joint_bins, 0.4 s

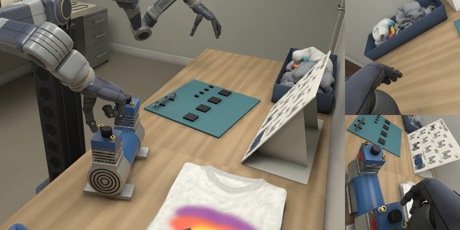R joints 79 90 -82 59 122 -89 -78, 452 -484 1006, 0 0 -100, 50 87 0, 27, tips 15 18 124, 15 76 126, 6 44 73, -10 40 63, -22 39 57. L joints 93 46 -51 116 49 -98 5, 374 446 975, 0 0 -100, -97 -26 0, 96, tips 15 12 123, 21 -106 124, 4 -106 125, -13 -107 122, -28 -104 102. Torso joints 557. Base. Camera 857 -1070 1425, -33 81 -49, 91 40 5

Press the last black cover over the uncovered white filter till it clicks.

131 153 140 118 143 104 134 69 128 129 128 128 128 128 128 128 128 128 128 130 128 128 129 127 129 129 128 129 127 129 255 128 128 128 128 128 128 128 128 128 128 128 128 128 128 128 126 128 128 128
